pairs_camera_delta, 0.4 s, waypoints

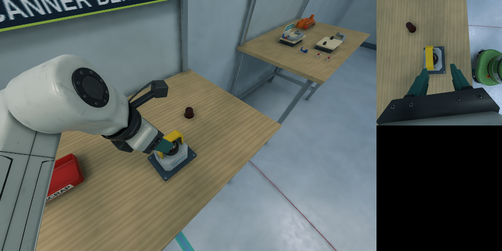R -75 36 375, 29 32 90, 74 52 -43, 54. Base. Head -26 51. Camera 1393, 0 -63 -78

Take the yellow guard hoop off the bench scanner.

position x=-3 y=-22 z=+57 rotation rx=+1.9 ry=+5.9 rz=+4.5 | base forward=+0 left=+0 turn_left=+0.0 | head pan=-0.1 tilt=+0.0
